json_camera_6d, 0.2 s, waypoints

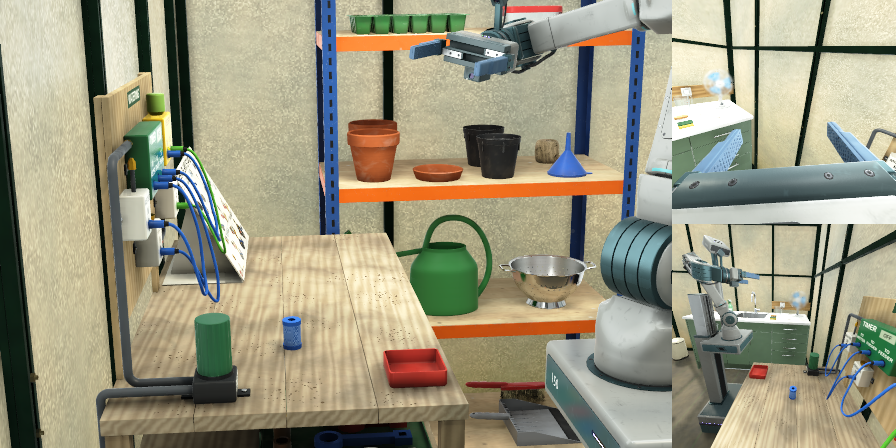R 174 -255 1418, -65 26 -72, -76 -31 57, 110. Base. Camera 650, -2 -97 -24
{"arm": {"position": [0.174, -0.255, 1.418], "rotation": [0.075, -0.914, -0.400, -0.760, -0.312, 0.570], "gripper": 0.110}, "base": [0.000, 0.000, 0.000]}

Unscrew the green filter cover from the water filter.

{"arm": {"position": [0.171, -0.256, 1.415], "rotation": [0.052, -0.911, -0.410, -0.758, -0.303, 0.578], "gripper": 0.110}, "base": [0.000, 0.000, 0.000]}
